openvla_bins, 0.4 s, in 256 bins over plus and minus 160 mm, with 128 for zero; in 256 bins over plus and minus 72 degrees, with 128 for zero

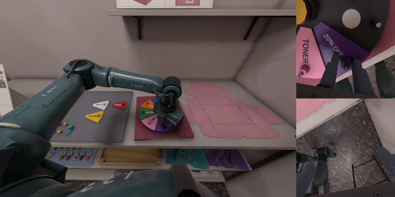R 471 114 250, 0 77 64, 96 17 -21, 110. L 76 125 456, 0 76 65, 72 45 -53, 24. Base. Head 16 40. Camera 1300, 0 -77 -64

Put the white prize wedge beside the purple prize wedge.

128 128 128 128 128 128 255 128 124 125 128 128 128 67 128 128 128 128 128
